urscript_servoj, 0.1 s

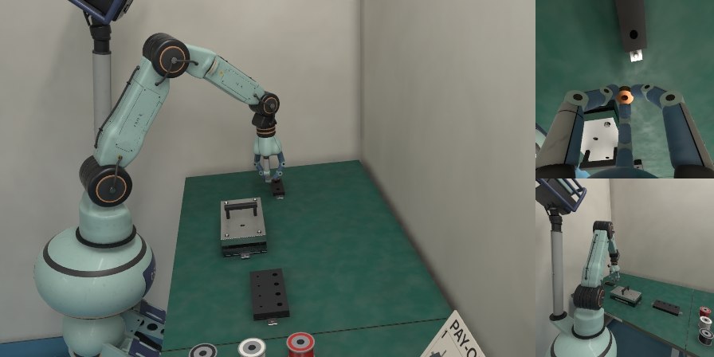R joints -27 20 101 -6 49 70, 416 215 92, 0 0 -100, 76 -65 0, 19, tips 0 -17 147, 15 9 146, -15 9 146. Torso joints 188. Base. Camera 369 -1341 817, 2 91 -42, 100 -6 -7
servoj([-0.4650, 0.3445, 1.7705, -0.1052, 0.8639, 1.2282])
rq_move(221)
set_thumb([0.000, -0.017, 0.147])
set_index([0.015, 0.009, 0.146])
set_middle([-0.015, 0.009, 0.146])
set_torso([0.188])
set_base([0.000, 0.000, 0.0000])

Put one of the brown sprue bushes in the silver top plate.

servoj([-0.3932, 0.2483, 1.8764, -0.0894, 0.8568, 1.1219])
rq_move(248)
set_thumb([0.000, -0.006, 0.142])
set_index([0.003, 0.002, 0.139])
set_middle([-0.002, 0.000, 0.139])
